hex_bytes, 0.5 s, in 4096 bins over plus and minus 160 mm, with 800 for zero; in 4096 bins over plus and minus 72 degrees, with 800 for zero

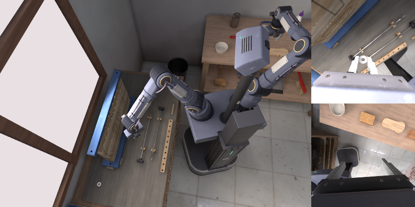R 631 1117 985, 0 100 0, 98 0 19, 110. L -238 1281 426, 0 100 0, 83 0 56, 25. Base. Camera 1517, -8 89 45, 100 9 0

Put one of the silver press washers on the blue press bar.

805805803800800800000C8295E4158018066FACB6800800800
